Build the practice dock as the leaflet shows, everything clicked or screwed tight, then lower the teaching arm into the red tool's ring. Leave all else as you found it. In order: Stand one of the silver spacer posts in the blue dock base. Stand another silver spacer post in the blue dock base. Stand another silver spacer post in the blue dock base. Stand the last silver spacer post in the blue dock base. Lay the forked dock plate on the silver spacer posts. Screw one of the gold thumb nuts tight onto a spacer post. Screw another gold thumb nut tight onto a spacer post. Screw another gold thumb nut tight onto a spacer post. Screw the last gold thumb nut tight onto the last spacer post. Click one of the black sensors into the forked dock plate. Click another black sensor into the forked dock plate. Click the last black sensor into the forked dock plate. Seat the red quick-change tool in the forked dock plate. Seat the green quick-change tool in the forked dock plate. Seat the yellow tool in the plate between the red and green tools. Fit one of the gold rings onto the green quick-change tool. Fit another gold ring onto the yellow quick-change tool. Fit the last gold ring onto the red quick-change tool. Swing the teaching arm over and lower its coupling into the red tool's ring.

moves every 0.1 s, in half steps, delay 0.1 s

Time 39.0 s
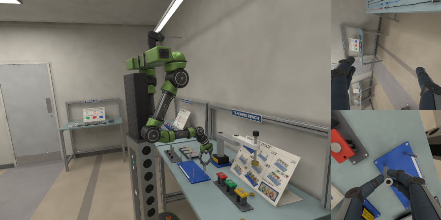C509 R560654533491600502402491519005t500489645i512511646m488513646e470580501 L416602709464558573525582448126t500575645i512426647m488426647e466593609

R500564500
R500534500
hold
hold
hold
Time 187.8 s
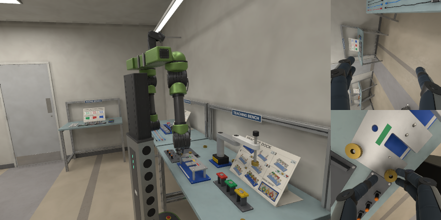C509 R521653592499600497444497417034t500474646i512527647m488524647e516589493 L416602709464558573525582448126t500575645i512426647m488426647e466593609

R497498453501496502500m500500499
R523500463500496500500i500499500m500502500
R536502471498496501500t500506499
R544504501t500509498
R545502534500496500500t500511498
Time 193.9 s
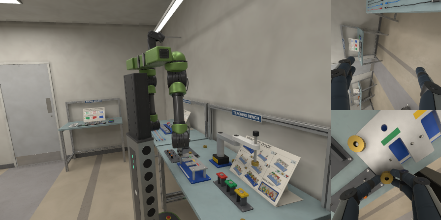C509 R523654591499600497467497406019t500482645i512518646m488517646e513588490 L416602709464558573525582448126t500575645i512426647m488426647e466593609

R501498497500562500500t500512495i500490496m500489496
R501500497500578500500
R501498497500584500500t500514495i500490497m500488496
R501498497501586497500t500515494
R501498497499588498500t500516494i500489496m500487495
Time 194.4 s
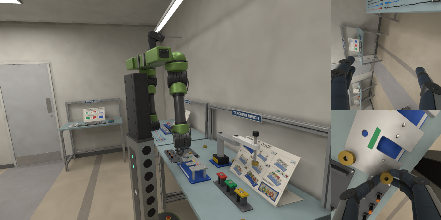C509 R523654590497600498427497432018t500482644i512516646m488517646e516590494 L416602710464558573525582448126t500575645i512426647m488426647e466593609

R501498497499588498500
R501498497500588500500t500518493i500489496m500485495
R500498500502586499500t500518492m500483493
R498498501500586500500
R498498504500586500500t500519492m500480492
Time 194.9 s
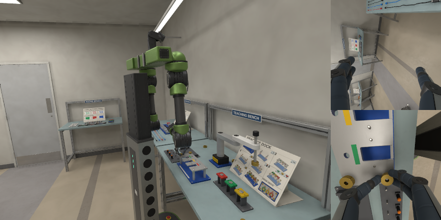C509 R523654589497600500401497485016t500483644i512513645m488520647e517592501 L416601709464558573525582448126t500575645i512426647m488426647e467593609

R496498505500588500500t500519492i500492497m500477491
R497498507500588500500
R498498508500574500500t500519491m500474489
R500498510500548500500
Rt500520491m500471488
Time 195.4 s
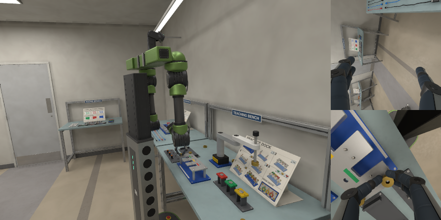C509 R522654588497600501407497537012t500485643i512508643m488521647e515593509 L416601709464558573525582448126t500575645i512426647m488426647e466593609

Rt500521490i500496498m500470487
hold
Rt500522489i500495498m500469486
Rt500517492i500496498m500475490
R502500506t500506498i500499500m500491498
R500500500t500499500i500501500m500501500
Rt500498500i500503500m500502500
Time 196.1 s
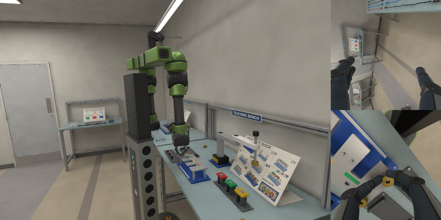C509 R522654588497600501408497540013t500485643i512508644m488522647e515593509 L416601709464558573525582448126t500575645i512426647m488426647e466593609

R500496500t500497500i500504500m500503500
R501478502t500496500i500505500m500503500
R501458502503498501500t500489501i500518502m500508500
R508452497504498499500i500521502m500506499
R519456482507500500500t500492502i500516502m500502500
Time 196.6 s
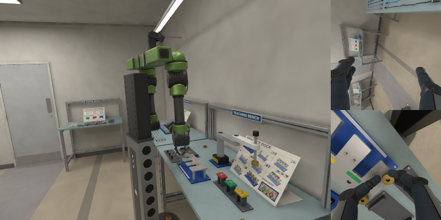C509 R523650589498600502408497540030t500477644i512519645m488529647e516593508 L416602710464558573525582448126t500575645i512426647m488426647e467593609

R538462457504504499500t500496501i500506501m500499500
R558462429502508499500m500498500
R573466409496512498500
R582470400493512497500
R586476402493512497500
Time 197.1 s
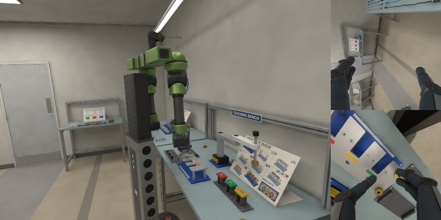C509 R532642578498600503410497544041t500471645i512529646m488529647e513590496 L416602710464558573525582448126t500575645i512426647m488426647e466593609

R584480411493510497500
R562486435495508496500
R536492463
hold
hold
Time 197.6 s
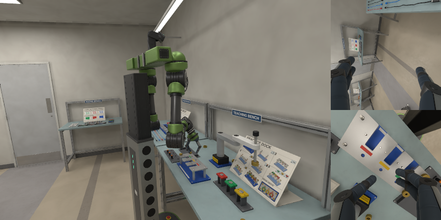C509 R545639564499600500413499549041t500471645i512529646m488529647e505588490 L416602709464558573525582448126t500575645i512426647m488426647e466593609

hold
hold
B497502496
B487509484
B474518468
B463527453
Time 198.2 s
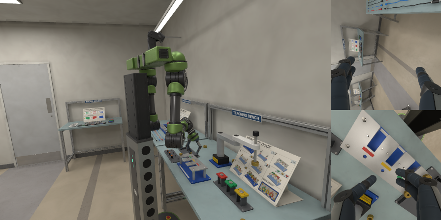C509 R543640562499600500414500552041t500471645i512529646m488529647e496588489 L418601711466557574523582447126t500575645i512426647m488426647e463593610

B456532444
B454534441
B457531445
B465525455
B477517470
